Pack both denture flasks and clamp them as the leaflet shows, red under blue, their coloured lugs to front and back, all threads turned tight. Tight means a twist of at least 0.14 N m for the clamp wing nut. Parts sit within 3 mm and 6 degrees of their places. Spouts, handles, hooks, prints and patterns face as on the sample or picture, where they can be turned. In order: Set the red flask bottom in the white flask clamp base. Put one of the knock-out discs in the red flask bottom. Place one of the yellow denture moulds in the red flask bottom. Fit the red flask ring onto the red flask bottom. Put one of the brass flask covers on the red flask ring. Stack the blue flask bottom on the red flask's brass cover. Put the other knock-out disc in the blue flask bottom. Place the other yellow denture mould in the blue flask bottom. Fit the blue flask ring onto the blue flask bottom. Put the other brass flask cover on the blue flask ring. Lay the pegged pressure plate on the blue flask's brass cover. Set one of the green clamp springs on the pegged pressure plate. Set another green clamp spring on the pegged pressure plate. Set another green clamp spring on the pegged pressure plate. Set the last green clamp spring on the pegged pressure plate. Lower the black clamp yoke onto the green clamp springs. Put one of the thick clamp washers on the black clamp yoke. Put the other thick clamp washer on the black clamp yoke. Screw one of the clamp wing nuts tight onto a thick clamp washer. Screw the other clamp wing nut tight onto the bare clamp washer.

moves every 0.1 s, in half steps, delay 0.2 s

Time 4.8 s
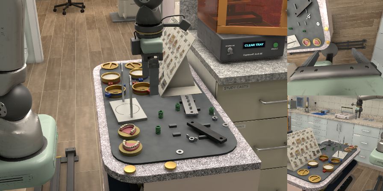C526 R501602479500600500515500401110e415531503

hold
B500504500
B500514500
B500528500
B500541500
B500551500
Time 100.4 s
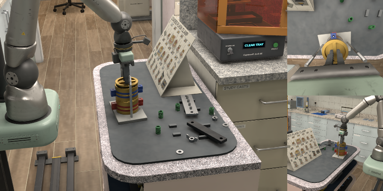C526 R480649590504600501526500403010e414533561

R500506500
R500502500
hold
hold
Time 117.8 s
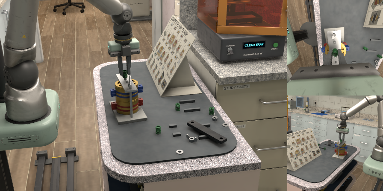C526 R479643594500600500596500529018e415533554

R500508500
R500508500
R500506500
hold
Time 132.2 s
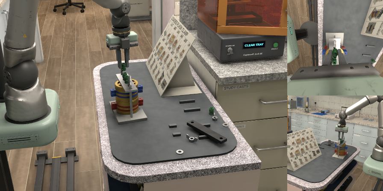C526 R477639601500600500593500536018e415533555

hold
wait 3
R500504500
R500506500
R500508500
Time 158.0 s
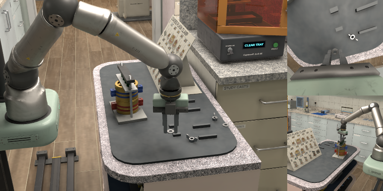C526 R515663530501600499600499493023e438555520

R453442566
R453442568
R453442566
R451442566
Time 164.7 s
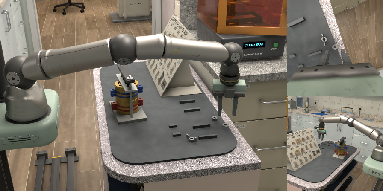C526 R571671559500600500599500489039e482602548

R500538502
R500528500
R500514500
hold
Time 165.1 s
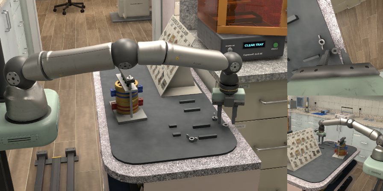C526 R571680560500600500599500489039e483606548

hold
R500500500500500500476
hold
hold
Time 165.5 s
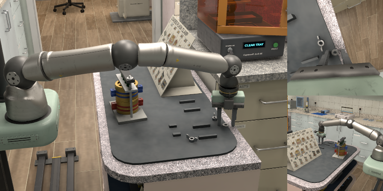C526 R571681560500600500599500489039e483606548

hold
hold
R500500500500500500492
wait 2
R500482500
R498462500
R484436507e485452485
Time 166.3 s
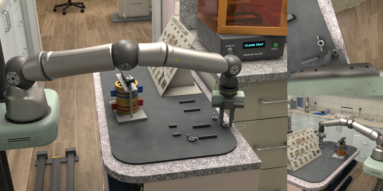C526 R571681560500600500599500489022e482605548

R467422517e473426475
R447420526
R431430537
R418442541
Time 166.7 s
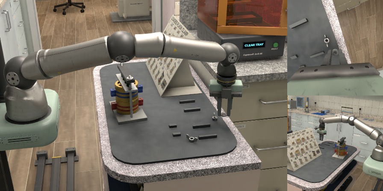C526 R566666562501600500599499489022e477590543

R412450543
R410458545
R408462547
R408466547
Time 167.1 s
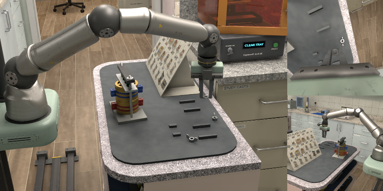C526 R548654571501600500599499489022e464569540

R408468547e442440504
R406470548
R406470546
R408468549
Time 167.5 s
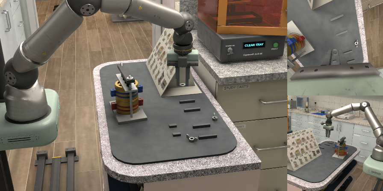C526 R527646581501600500599499489022e450554542

R408468549
R408470549
R408470547
R408468547e427460529
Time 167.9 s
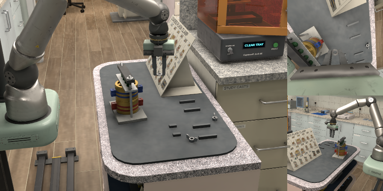C526 R506639591501600500599499489022e434542547

R408470547
R412476545
R422480541
R445494528
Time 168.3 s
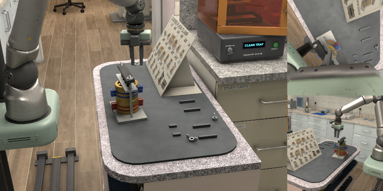C526 R486633601501600500599499489022e417534556

R469508515
R490510508
hold
hold
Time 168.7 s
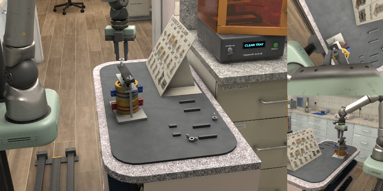C526 R475633606500600500599500489022e410532560

hold
hold
R500502500
R500504500
R500508500
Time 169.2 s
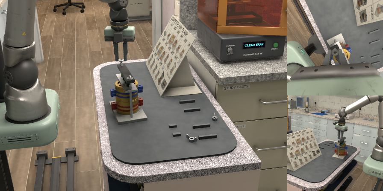C526 R475633607500600500599500489022e410532560

R500508500
R500508500
R500508500
R500510500
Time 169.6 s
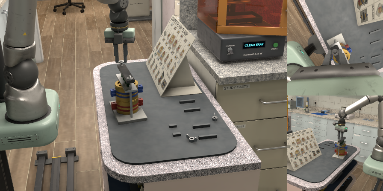C526 R475635607500600500599500489022e411532559

R500510500
R500508500
R500508500
R500508500
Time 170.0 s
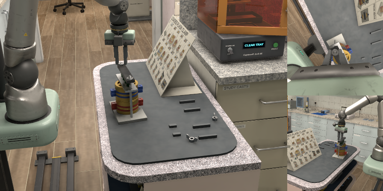C526 R475637607500600500599500489022e413532559

hold
hold
R500500500500500500511
hold
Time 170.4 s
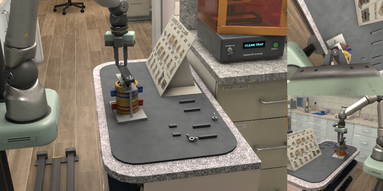C526 R475638607500600500599500489022e414533558

hold
hold
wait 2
R500484500
R504468498500498500500
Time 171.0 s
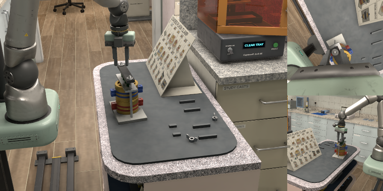C526 R475638607500600500599500489033e414533558

R520466491500496500500
R543474482500494500500
R569496471500490500500
R585518463500488500500
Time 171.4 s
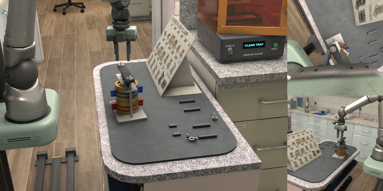C526 R480631605500600500600500492033e413533558

R594532460500488500500
R592538459500488500500e590548455
R592540461500488500500e586552459
R594542462500488498500e577552469
